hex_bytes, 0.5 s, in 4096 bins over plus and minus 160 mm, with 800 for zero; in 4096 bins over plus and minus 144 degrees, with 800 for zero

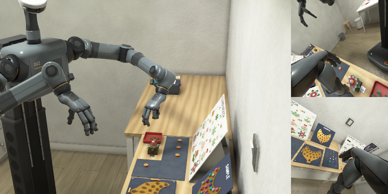R -250 611 1215, 0 100 0, 84 0 -55, 96, tips 17 -13 122, 29 106 123, 6 107 125, -18 107 121. L 18 793 1627, 0 100 1, 60 -1 80, 72, tips 17 -2 123, 28 -91 125, 6 -91 125, -13 -40 66. Base. Camera 967, -1 38 92, 100 2 0

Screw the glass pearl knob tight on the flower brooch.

8008008008008008000008008008008008008008008008008008008009508518097F97FE5573F6800800800800800800800800800800800800800800800
